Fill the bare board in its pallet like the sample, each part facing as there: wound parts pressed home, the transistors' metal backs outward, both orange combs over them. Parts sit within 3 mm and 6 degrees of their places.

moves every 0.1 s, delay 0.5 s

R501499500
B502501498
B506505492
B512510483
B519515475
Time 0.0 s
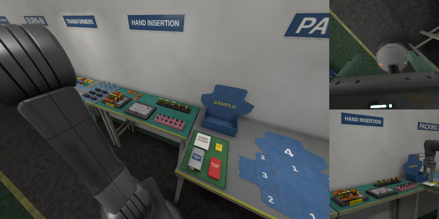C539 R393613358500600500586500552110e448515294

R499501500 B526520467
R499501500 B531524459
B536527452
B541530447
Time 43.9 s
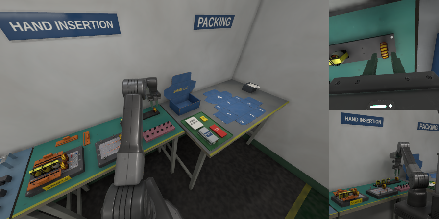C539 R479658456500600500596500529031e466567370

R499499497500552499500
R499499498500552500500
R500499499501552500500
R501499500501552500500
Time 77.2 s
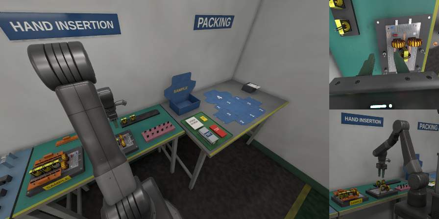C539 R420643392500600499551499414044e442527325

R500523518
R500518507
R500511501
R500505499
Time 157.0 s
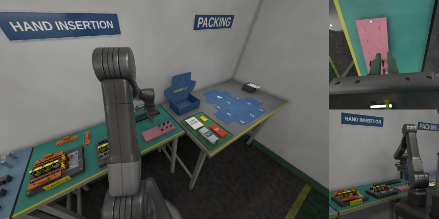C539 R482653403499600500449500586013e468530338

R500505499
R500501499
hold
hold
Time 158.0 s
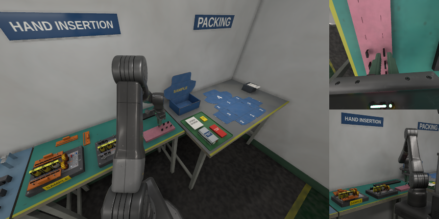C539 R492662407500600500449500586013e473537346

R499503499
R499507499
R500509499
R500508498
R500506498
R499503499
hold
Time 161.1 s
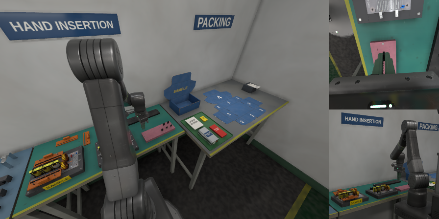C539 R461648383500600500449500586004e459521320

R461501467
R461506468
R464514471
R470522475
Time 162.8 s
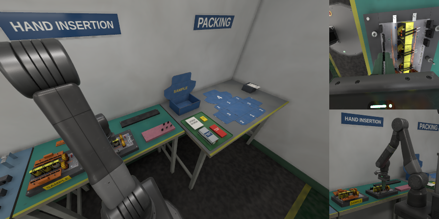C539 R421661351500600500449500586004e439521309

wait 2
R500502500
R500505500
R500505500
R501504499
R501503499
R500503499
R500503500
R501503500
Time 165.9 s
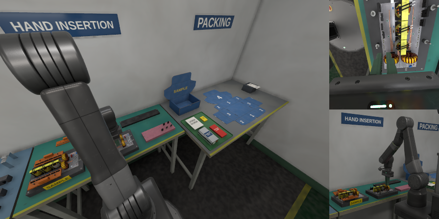C539 R435651360500600500449500586013e451518308

R547501529
R547502529
R547504529
R546506528
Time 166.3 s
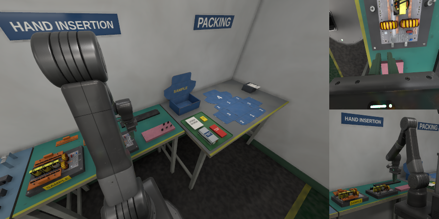C539 R455649372499600499449500586013e458519315

R544510527
R540514524
R531519518
R520521511
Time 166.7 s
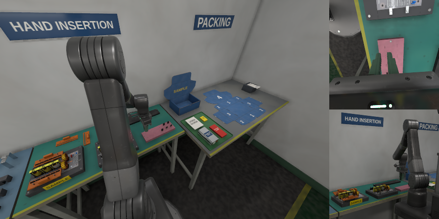C539 R475650384500600499449500586013e466523325

R509517505
R502511501
R500505499
hold
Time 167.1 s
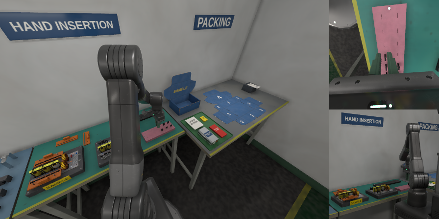C539 R493655395500600499449500586013e474530337

hold
hold
hold
hold
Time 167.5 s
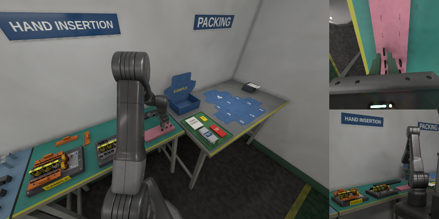C539 R497662398500600499449500586013e476533341

R498499499
R498499498
R499499498
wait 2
R500504499
R500508499
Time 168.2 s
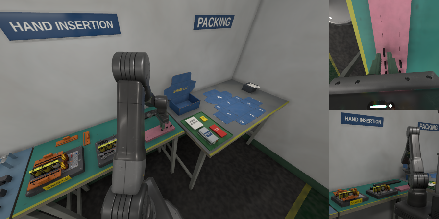C539 R497662397500600500449500586013e476533341

R500509499
R499507499
R499505499
R499503499
R500502499
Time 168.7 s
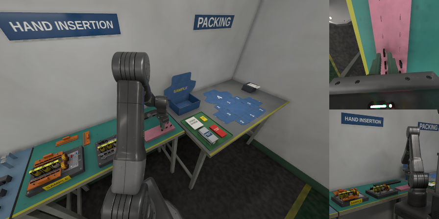C539 R497664398500600500449500586013e476534342

hold
hold
R500499499501500500487
hold
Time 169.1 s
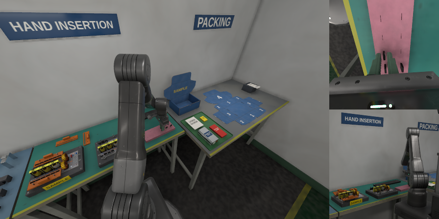C539 R497667398500600500449500586013e476536344

R500499499500500500500
hold
hold
hold
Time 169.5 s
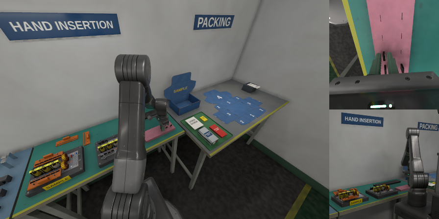C539 R497667398500600500449500586013e476536344

R499498499
R499493499
R498487498
R492480496
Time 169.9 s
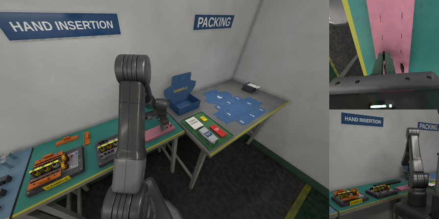C539 R497667398500600500449500586004e476536344

R483476494
R469476491
R458479488
R453483485
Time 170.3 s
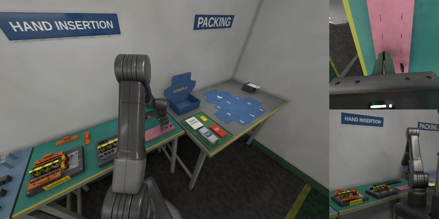C539 R497666398500600500449500586004e476534342

R451487485
R450490485
R450491485
R451491485
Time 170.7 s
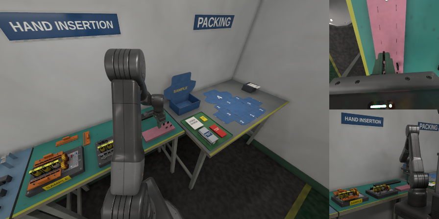C539 R487656395500600500449500586004e469528334

R451493485
R450493485
R450494485
R450495485
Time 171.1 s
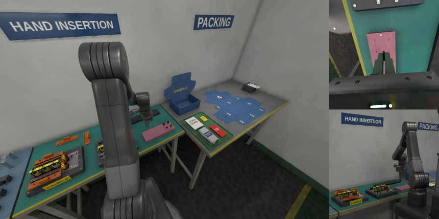C539 R466651389501600500449500586004e460524325

R450496486
R450499486
R451503486
R454511486
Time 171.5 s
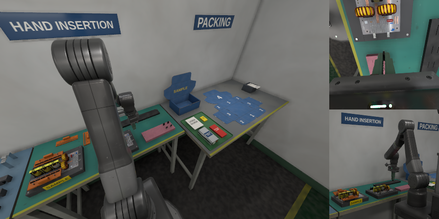C539 R444648383501600500449500586004e451522319

R460518488
R474523492
R489525496
R498520498
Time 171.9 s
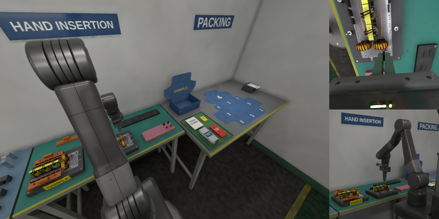C539 R422647378501600500449500586004e442523316

R500512499
R501505499
hold
hold
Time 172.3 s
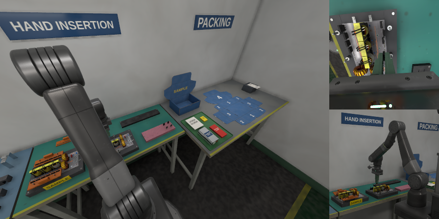C539 R408656374501600500449500586004e433528319

hold
hold
R501500500
hold
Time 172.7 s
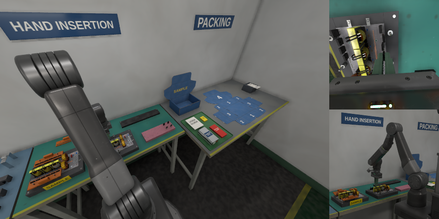C539 R407661373500600500449500586004e431529321

R501499500
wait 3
R501502500
R501505499
R501505499
R501504499
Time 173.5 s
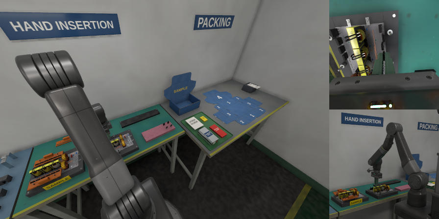C539 R408661374500600500449500586004e431529321

R501503499
R501503500
R501502500
R500502499
R500501499
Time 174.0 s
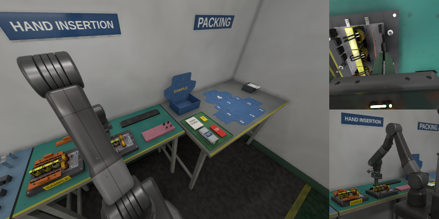C539 R408663374500600500449500586004e430530322

hold
hold
R501500499500500500510
R501500499500500500506
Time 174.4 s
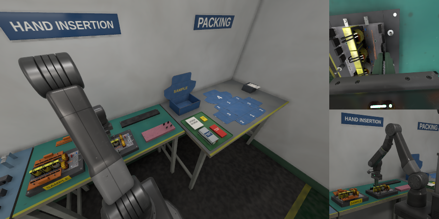C539 R408664374500600500449500586004e430531323

hold
hold
R501498500
R501493500
R502486500
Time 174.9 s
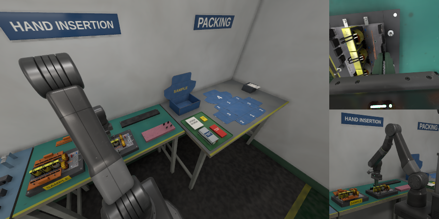C539 R408664374500600500449500586009e430531323

R508479502
R516475506500500500504
R529476512
R542480517
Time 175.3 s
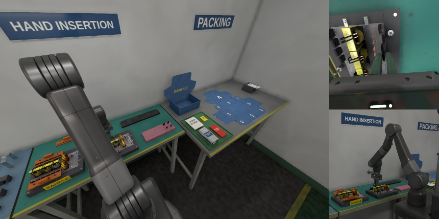C539 R408663374500600500449500586009e430531323

R549487520
R550492521
R549495520
R549497520
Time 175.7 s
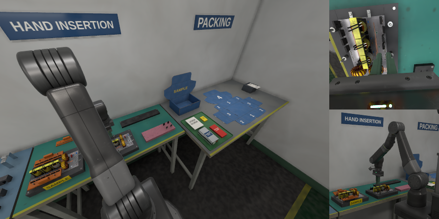C539 R415654377500600500449500586012e438526320

R550499520
R550500520
R550499520
R550499520
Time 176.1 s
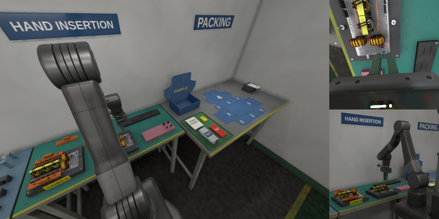C539 R436650386500600500449500586013e448524323

R550500521
R550502520
R549503520
R548505520
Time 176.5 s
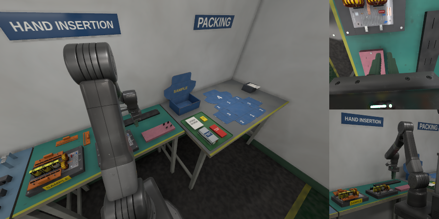C539 R458650394500600500449500586013e457526329

R547509519
R543514517
R532518513
R521520508
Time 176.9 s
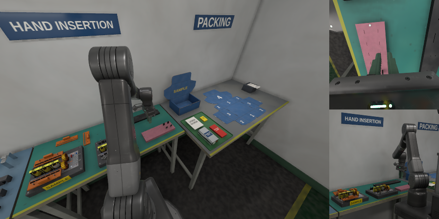C539 R480651404500600500449500586013e467530336

R510517503
R503511500
R500505499
hold
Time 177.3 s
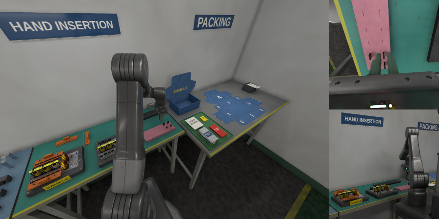C539 R497657411500600499449500586013e476536345

hold
hold
hold
hold
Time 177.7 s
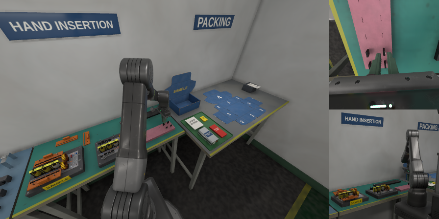C539 R500662412500600500449500586013e477540349

R499499498
hold
hold
R499499499
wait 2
R500503499
R500507499
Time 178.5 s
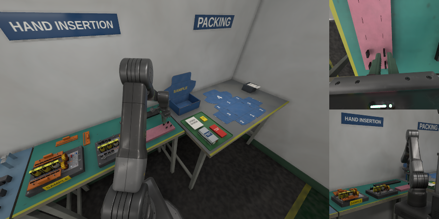C539 R500662412500600500449500586013e477540349

R500509499
R500508499
R500505499
R500503499
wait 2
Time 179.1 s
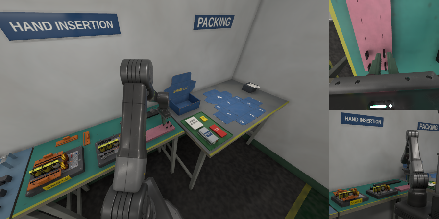C539 R500665412500600500449500586013e477541350

R499500498500500500487
hold
R500499499
hold
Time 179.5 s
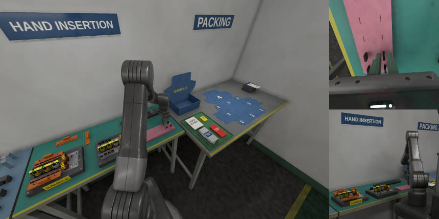C539 R500667412500600500449500586013e477542351

R500499499
hold
R500498499
R500493499
R498486498
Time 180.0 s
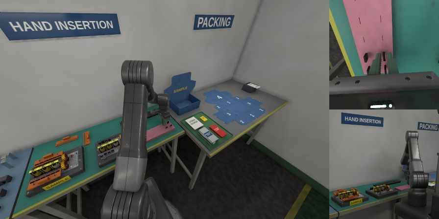C539 R500667412500600500449500586004e477542351

R491479495
R482475491
R468475486
R457478481
R451482479
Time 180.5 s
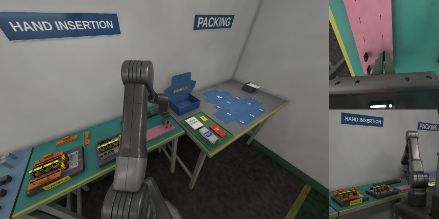C539 R500666412500600500449500586004e477541350

R451485478
R450488478
R449489478
R449490478
